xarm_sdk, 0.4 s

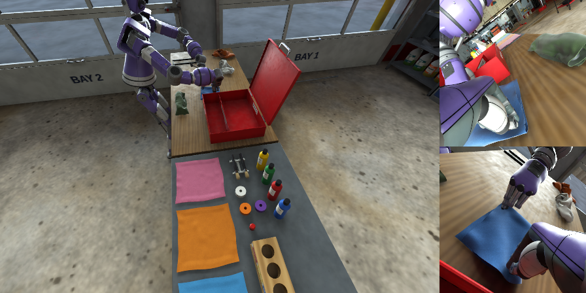R 484 -263 886, 0 -14 -99, 0 99 -14, 0, tips 9 44 123, 17 48 125, 7 45 63, -10 43 56. L 405 -125 879, 0 -15 -99, 0 99 -15, 0, tips 11 -42 124, 17 -49 125, 6 -45 63, -10 -43 56. Base. Camera 312 -1496 1734, 10 64 -76, 98 -18 -2
right.set_servo_cartesian([484.4, -263.4, 886.1, -171.8, -0.2, 179.7])
right.set_gripper_position(0)
right.move_thumb(8.9, 44.4, 123.4)
right.move_index(17.2, 48.3, 124.6)
right.move_middle(6.7, 45.0, 62.6)
right.move_ring(-10.0, 43.0, 56.1)
left.set_servo_cartesian([404.8, -124.7, 879.2, -171.4, -0.1, -179.8])
left.set_gripper_position(0)
left.move_thumb(11.5, -41.9, 124.0)
left.move_index(17.4, -48.6, 124.8)
left.move_middle(6.4, -45.1, 62.8)
left.move_ring(-10.3, -43.0, 56.1)
base.move(0.0, 0.0, 0.0)

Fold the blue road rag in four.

right.set_servo_cartesian([484.6, -262.1, 904.0, -172.7, -0.2, 179.7])
right.move_thumb(15.3, 41.3, 123.9)
right.move_index(16.6, 52.5, 125.1)
right.move_middle(6.2, 44.8, 71.1)
right.move_ring(-10.0, 40.8, 62.4)
left.set_servo_cartesian([404.6, -123.1, 893.1, -173.1, -0.2, -180.1])
left.move_thumb(15.0, -41.8, 123.8)
left.move_index(16.7, -51.8, 124.9)
left.move_middle(6.4, -43.9, 69.7)
left.move_ring(-10.3, -40.8, 62.9)
